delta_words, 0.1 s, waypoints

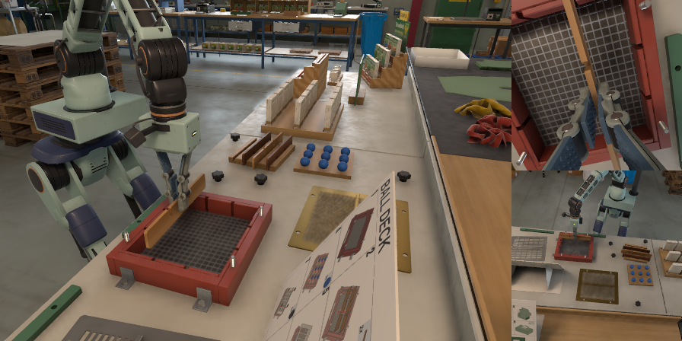R -157 390 615, 0 100 0, -95 0 31, 5. Base. Camera 500, 0 46 89, 100 0 0

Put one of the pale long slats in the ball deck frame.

R right 3 down 17 away 5 tipaway 0 close 5
